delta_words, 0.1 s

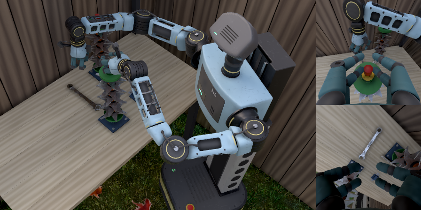R -280 1184 1129, 0 100 0, 11 0 99, 28, tips 19 -22 109, 19 22 109, -19 22 109, -19 -22 109. L -139 1025 1009, -51 50 70, 81 0 58, 16, tips 19 16 131, 19 -16 131, -19 -17 131, -19 17 131. Base. Camera 1429, 4 79 61, 100 -5 0

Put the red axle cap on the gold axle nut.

R right 0 open 1t500500500i500501500m500500500r500500500 L down 5 near 1 tipaway 0 open 6t500505500i500495500m500502498r500498499 B500500500
